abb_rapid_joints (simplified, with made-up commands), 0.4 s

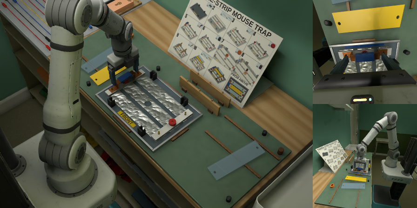R joints -30 20 121 0 39 -62, 436 217 80, 0 0 -100, 100 3 0, 96. Torso joints 486. Base. Camera -121 -663 1181, 39 49 -78, 77 -63 -1
MoveAbsJ [-30.0,20.2,121.1,0.2,38.9,-62.1], v10, fine, tool0;
g_MoveTo 96.4;
Set_torso [486.1];
Set_base [0.0,0.0,0.0];

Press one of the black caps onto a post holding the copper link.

MoveAbsJ [-34.0,17.4,121.8,0.2,40.9,-43.4], v100, fine, tool0;
g_MoveTo 56.4;
Set_base [-0.1,0.0,0.0];
